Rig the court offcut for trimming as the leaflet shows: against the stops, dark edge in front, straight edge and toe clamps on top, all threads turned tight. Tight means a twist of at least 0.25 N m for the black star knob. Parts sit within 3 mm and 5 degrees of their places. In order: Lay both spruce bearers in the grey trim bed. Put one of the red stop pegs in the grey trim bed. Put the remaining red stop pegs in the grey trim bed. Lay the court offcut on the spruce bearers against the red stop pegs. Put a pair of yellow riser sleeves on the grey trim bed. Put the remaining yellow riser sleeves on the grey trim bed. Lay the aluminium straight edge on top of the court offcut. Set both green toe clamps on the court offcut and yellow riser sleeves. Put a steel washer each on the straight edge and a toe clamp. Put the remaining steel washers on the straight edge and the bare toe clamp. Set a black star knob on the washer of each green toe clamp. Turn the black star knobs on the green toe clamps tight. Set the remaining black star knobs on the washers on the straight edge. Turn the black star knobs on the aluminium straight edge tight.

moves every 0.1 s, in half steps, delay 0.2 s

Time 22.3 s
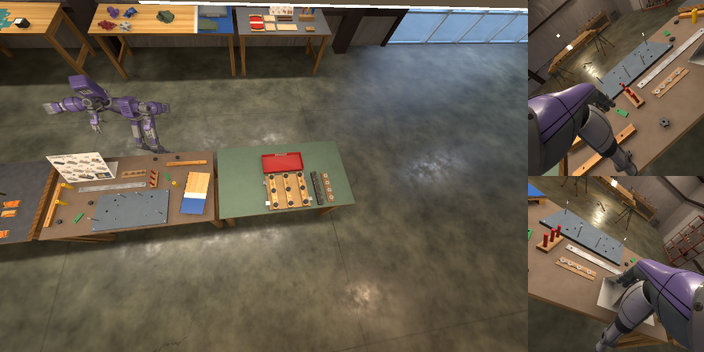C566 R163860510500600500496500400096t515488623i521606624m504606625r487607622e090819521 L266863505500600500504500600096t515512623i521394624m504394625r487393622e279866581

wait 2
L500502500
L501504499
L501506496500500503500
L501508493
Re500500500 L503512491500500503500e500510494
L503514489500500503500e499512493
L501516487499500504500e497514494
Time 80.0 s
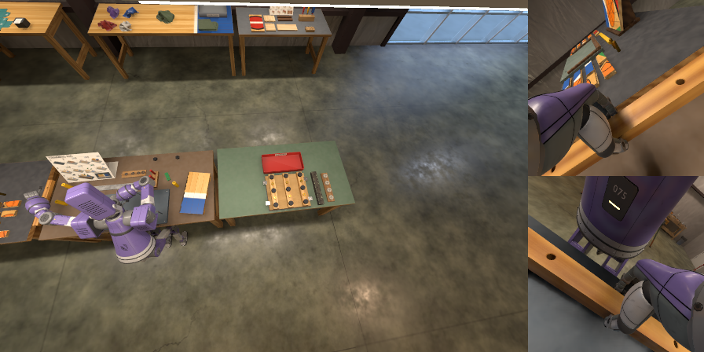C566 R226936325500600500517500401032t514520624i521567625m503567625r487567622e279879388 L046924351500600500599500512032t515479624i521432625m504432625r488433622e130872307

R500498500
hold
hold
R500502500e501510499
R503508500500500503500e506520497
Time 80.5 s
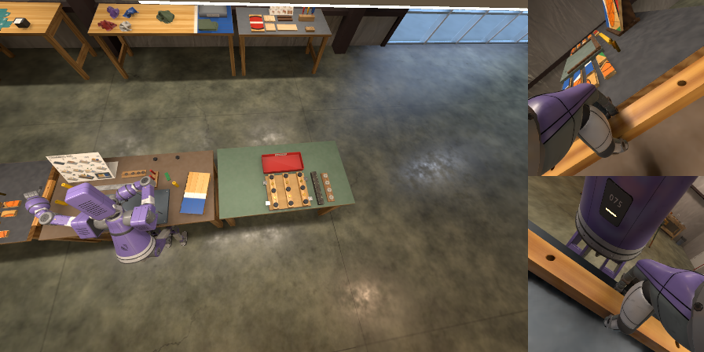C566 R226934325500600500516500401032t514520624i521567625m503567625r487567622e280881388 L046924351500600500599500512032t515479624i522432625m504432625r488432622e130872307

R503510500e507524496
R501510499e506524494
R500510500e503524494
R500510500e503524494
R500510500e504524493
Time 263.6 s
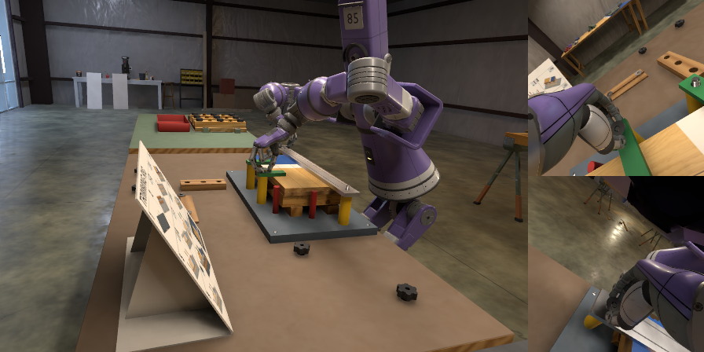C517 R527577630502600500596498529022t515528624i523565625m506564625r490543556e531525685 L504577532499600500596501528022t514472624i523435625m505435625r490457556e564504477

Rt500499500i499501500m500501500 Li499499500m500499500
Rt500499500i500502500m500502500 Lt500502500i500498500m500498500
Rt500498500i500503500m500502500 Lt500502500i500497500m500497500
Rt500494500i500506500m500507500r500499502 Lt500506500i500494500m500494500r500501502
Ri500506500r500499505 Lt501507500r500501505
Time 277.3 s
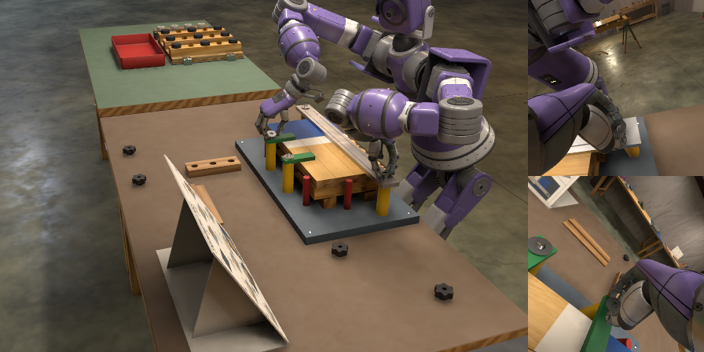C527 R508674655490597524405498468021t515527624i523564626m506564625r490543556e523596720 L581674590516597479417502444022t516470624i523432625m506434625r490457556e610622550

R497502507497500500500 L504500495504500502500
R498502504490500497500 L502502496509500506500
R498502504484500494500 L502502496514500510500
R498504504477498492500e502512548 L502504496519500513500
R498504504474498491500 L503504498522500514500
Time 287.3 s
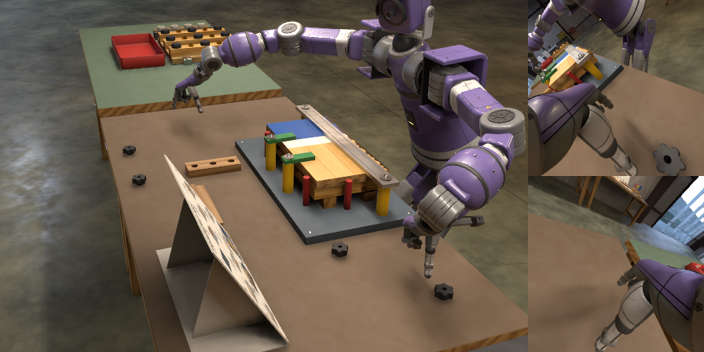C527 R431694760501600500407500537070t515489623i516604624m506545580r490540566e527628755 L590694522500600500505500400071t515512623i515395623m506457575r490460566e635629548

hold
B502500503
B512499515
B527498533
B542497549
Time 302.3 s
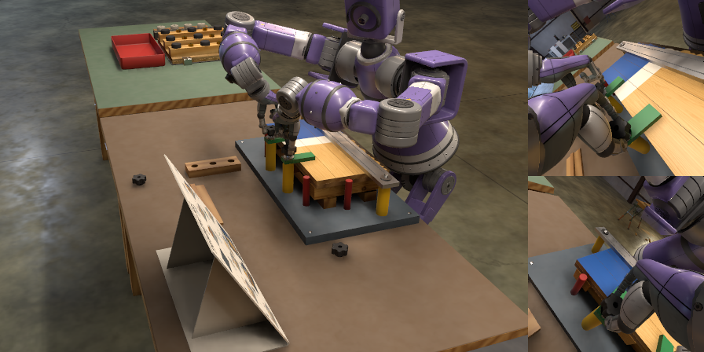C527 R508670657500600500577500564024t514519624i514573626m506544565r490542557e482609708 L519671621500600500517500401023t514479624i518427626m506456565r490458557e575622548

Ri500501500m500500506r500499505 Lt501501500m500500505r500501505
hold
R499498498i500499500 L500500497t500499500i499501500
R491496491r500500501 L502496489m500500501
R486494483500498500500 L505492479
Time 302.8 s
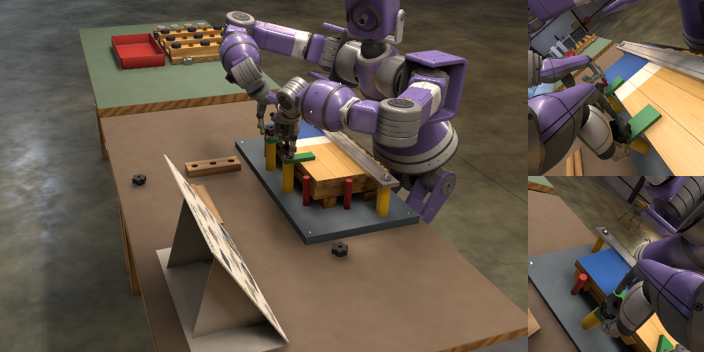C527 R508670657500600500577500564033t515514624i515580625m506544573r490540565e482609708 L519671621500600500517500401033t515486624i516420626m506457574r490460565e575622548

R495496469500490500500 L524494478500492500500
R506500457500482500500e499490442 L541498481500482500500
R500500451500478500500 L543502475499478498500
R484500453500478500500i500495500 L532502463499478498500i501505500e561488479
R468500469500478500500i500493500 L511502456500478500500i501507500
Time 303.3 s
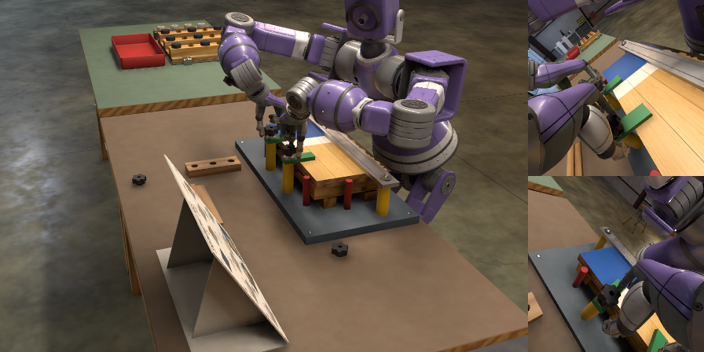C527 R507670650500600500571499570035t515514624i515583625m506544574r490540566e482608701 L525670617500600500525500403034t515486624i514416626m506457574r490460566e582621545

R459502487498476501500 L487500458500476500500i500508499
R461502510500476503500i501494500 L470502472500476500500i500507499
R469502529500476500500i502496500 L460502489500476500500i499504499
R486502539500476500500 L461502510500476500500i499500500
R507502541500478500500i501502501 L468502527500478500500i499496501
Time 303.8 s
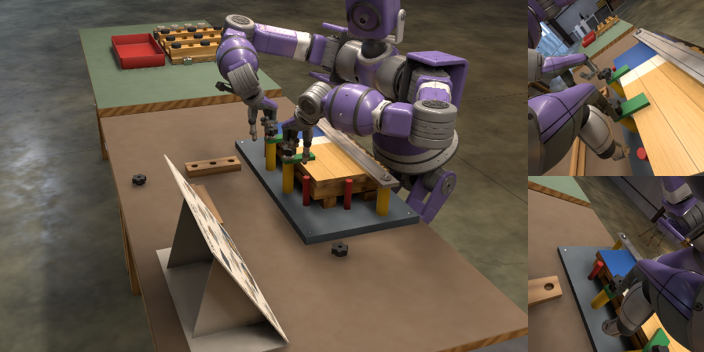C527 R499670646500600500556500583031t515514624i514576625m506544574r490540566e482608693 L524670608500600500544500410029t515486624i516426625m506457574r490460566e592620541

R525502536i500506501 L483500541500488500500i499494501
R540502528500496500500i499509501e503490515 L498498546i499495501
R549502507i498511501e502490496 L518500543i500494500e483484507
R551500489i498508500 L537502535500500500500i501495500
R541500468i498504500 L549500517i502498500
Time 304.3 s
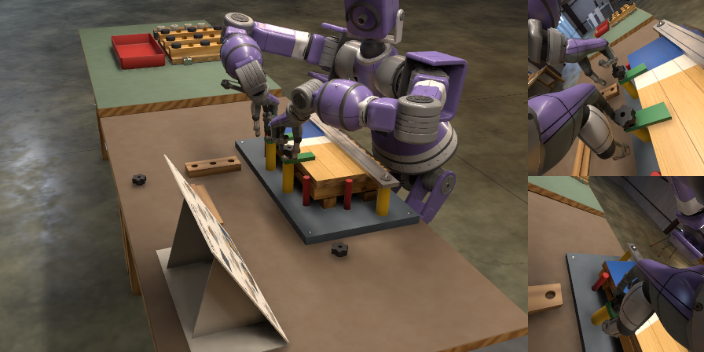C527 R502670655500600500544500590031t515514624i517576626m506544574r490540566e482608699 L518670616500600500555500417031t515486624i514423625m506457574r490460566e585618544

R525500456i498500500 L549500497
R503500452i498498500 L542502476i502503500
R483500458i498495500 L528502463i501506500
R466502473500500500500i499493500e503496480 L508502455i500508500
R455502488i501492500e500500497 L487502453i499510500
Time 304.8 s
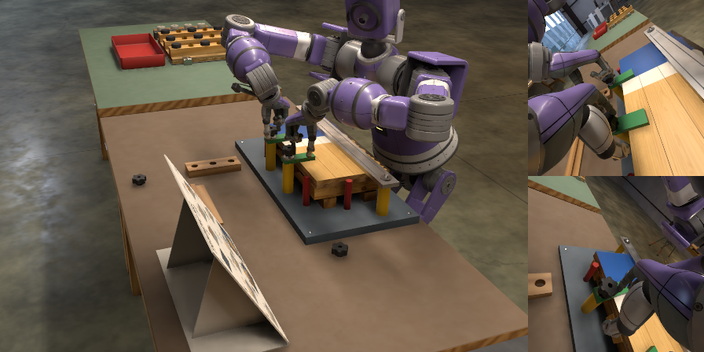C527 R508670646500600500545500589036t515514624i514586626m506544574r490540566e482608691 L529670616500600500555500417036t515486624i516414625m506457574r490460566e591617542

R454502511i502493499e498500518 L465502461i499507500
R459502532i502495499 L455502481i498504500
R477502543i502498500 L455500505i498500500e461492510
R497502548 L462500522i498497500
R519500541i501504501 L476500536i498493500
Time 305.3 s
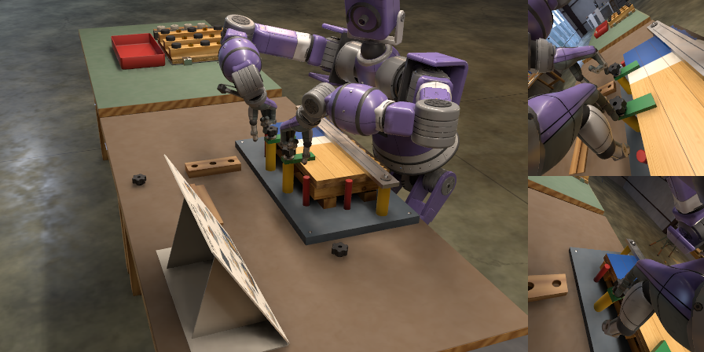C527 R499670647500600500545500589030t515514624i514574624m506544574r490540566e482608691 L523670608500600501555500417028t515486624i516428625m506457574r490460566e594619541

R535500529i500506501 L493502546i499492500
R546500509i499509501 L515502546i499491500
R550500492i498510501 L534500537i500493500
R543500470i498506500 L547500518i501496500
R526500457i498501499e504492453 L549500500
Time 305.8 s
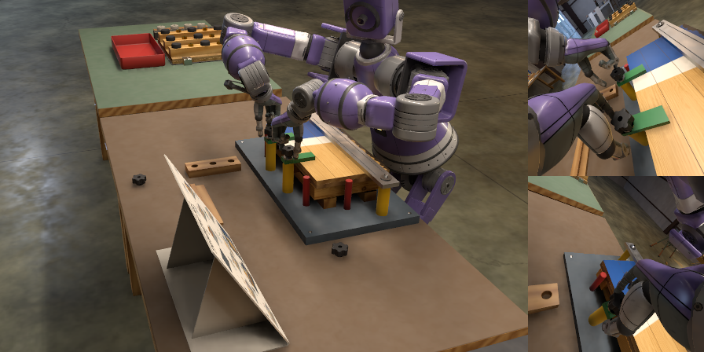C527 R504670654500600500544500590033t515514624i517580626m506544574r490540566e482608699 L520671617500600500555500417032t515485624i513420625m506457574r490460566e584617544

R504502453 L541500478i502502501e545496488
R485500457i498496499 L529500465i502506501
R468500471i499493500 L508502455i502508501
R456500487i501491500 L487502453i500511500
R451502507i502491501 L466502463i499509500
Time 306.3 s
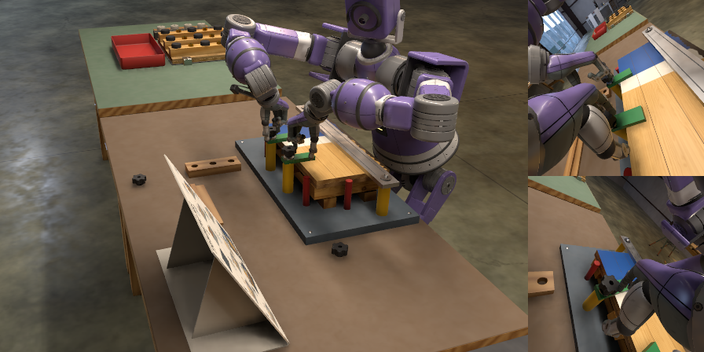C527 R507670645500600500545500589036t515514624i513586625m506544574r490540566e482607689 L530670615500600500555500416036t515486624i516413626m506457574r490460566e593617542

R455504527 L453502479i499505499
R474502543i502498500 L451500500i498501499
R494502548i502501500e499494544 L458500517
R515500543i501503500 L474502536i498494500
R533502533i500506501 L489502544i499492501e463486514
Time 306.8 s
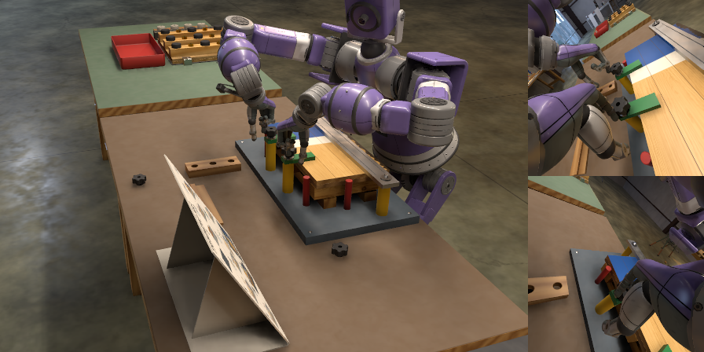C527 R498670649500600500545500589030t515514624i515573625m506544574r490540566e481609694 L521671609500600501555500416028t515486624i516428625m506457574r490460566e592619542

R544500513i499508501 L512502545i499491501
R551500493i498510501 L533502540i500493501
R544500472i498506500 L547500521i501496500
R529500458i498501500 L550500502i502499500
R506500452 L541502481i502502500
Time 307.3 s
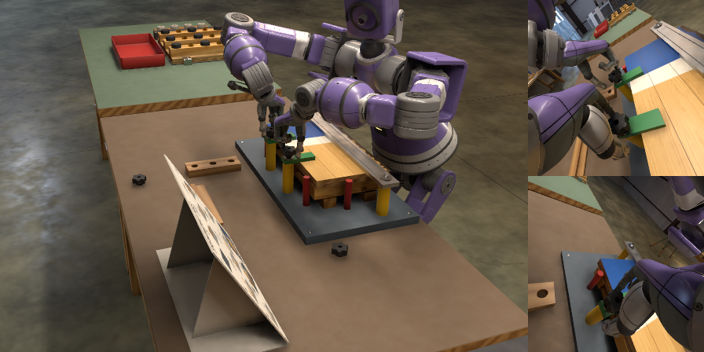C527 R507671653500600500544500590034t515514624i516582626m506544574r490540566e482608698 L522671619500600500555500417034t515485624i513417625m506457574r490460566e584616544

R486500456i498496500 L530502467i502506500
R469502470i499493500e502500479 L512502458i501508500
R458502485i500492499e501500494 L489500454i500510500
R452502504i502491500e498498514 L468500461i499509500e500500497
R454502525i502495499 L456502475
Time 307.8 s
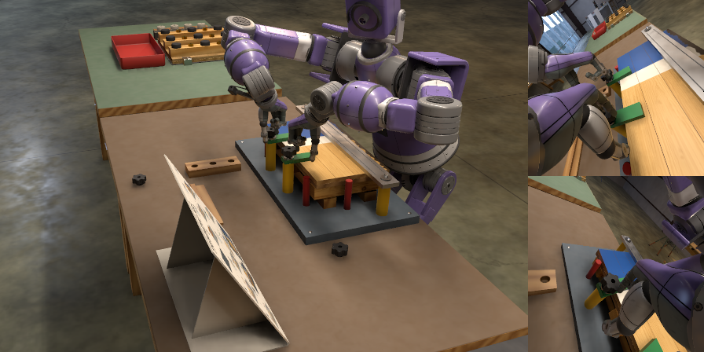C527 R506671644501600500545500589035t515514624i513583626m506544574r490540566e482608688 L530671613500600500555500416034t515486624i517417625m506457574r490460566e594618541

R472500540i502497500 L452500497i498502500
R492502547i502500500 L457502515i498498500
R514502544i501504501 L470500533i498495500
R531502534i500507501 L486500546i499493501
R543502516i499508501 L509500548i499491501
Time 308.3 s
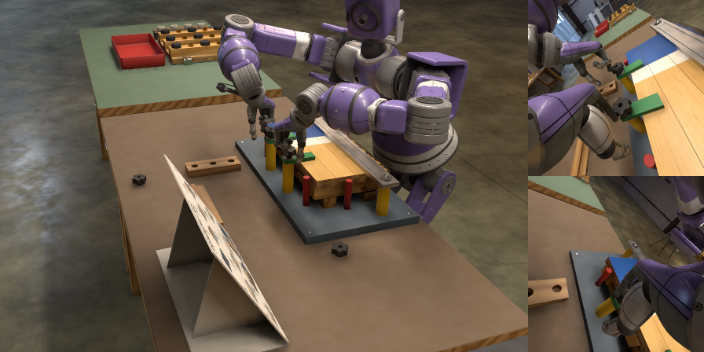C527 R499671651500600500545500589029t515514624i516572624m506544574r490540566e481609696 L520671610500600500555500416028t515486624i515428625m506457574r490460566e590618542

R550502502i498510501e503490490 L525502543i500492501e489488508
R538502505i498507500e502494496 L516504533i501496500e484488509
R518504515i498503500 L497506524i502499500
R503506515i499500500 L488506514
R500504507i500497500 Li501502500
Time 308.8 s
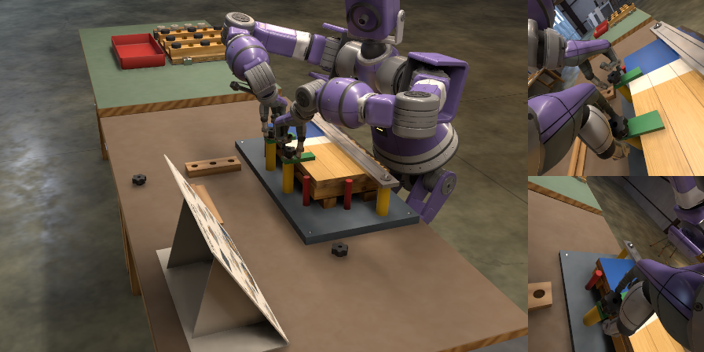C527 R508671655500600500544500590034t515514624i515582626m506544574r490540566e482608698 L521672620500600500555500417033t515486624i514418626m506457574r490460566e583616545

hold
R502498499t500503501i500498500 Lt500497500
Rt500508501i500494500 Lt500492500i500506500
Rt500511500i500489500 Lt500488500i500512500
Rt500511500i500488500 Lt500489500i500512500
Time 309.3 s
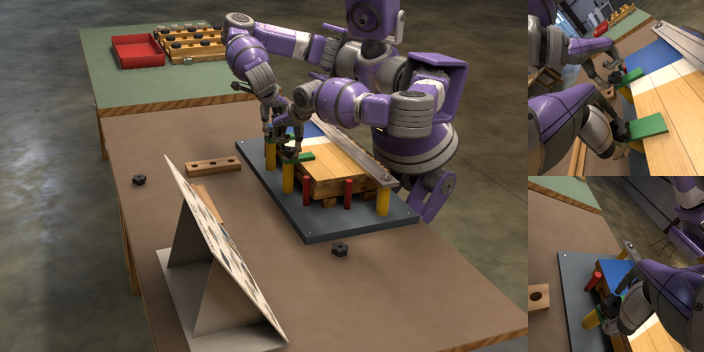C527 R508672657500600500545500589032t515515624i515580626m506544574r490540566e482608700 L519672621500600500555500417031t515484624i515420626m506457574r490460566e581616546

Rt500500499i500491500 Lt500499500i500507500
Rt501509498i501492498m500500499r500500499 Lt501489497i502512497m500500498r500500499
Rt502521494i503481494m500500497r500500497 Lt502480494i503520494m500500497r500500497
Rt503525493i503480493 L500500500t501484496i502515496m500500497
Rt503525492i502480493m500500497r500500497 Lt501482495i502516495m500500497r500500497
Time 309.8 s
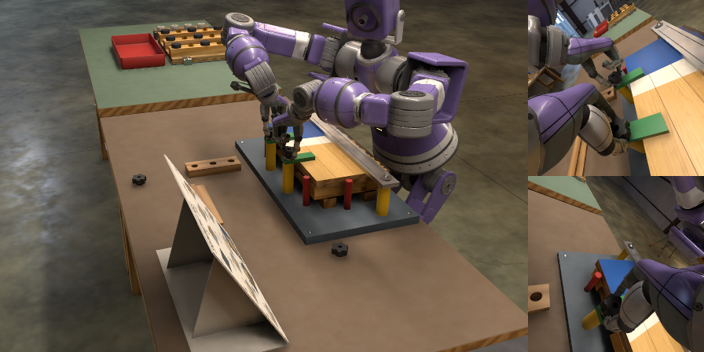C527 R508672657500600500545500589021t514521624i515570626m506544573r490540565e482608700 L519672621500600500555500417020t515478624i515429626m506457573r490460565e581616546

Rt503517496i502486496m500500497r500500497 Lt501488497i501512497m500500497r500500497
Rt503520494i502482494m500500497 Lm500500497
Rt503524493i503478493m500500497r500500497 Lm500500497r500500497
Rt503525492m500500497r500500497 Lm500500497r500499497
Rt504530490i504473490m500500497
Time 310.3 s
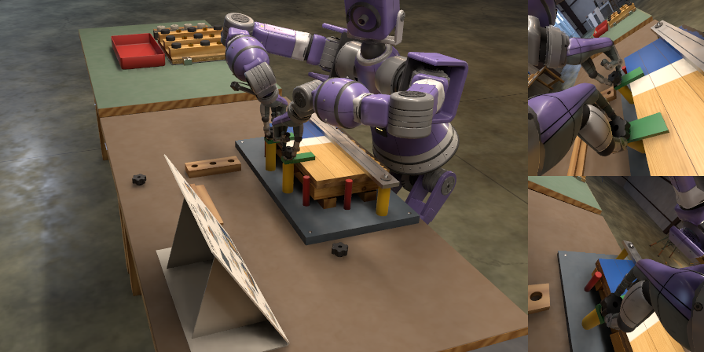C527 R508672657500600500545500589017t515524624i516568625m507544568r490540561e482608700 L519672621500600500555500417016t515475624i516431625m506457568r490460560e581616546

Rt505533488i505470488m500500497r500501498 Lt501484496i501515496m500500497r500499498
Rt505535487i505468487m500500497r500501498
R501498502m500501498 L500498500
Rt504535486r500501499 Li502515496m500499498r500499499
L500496500
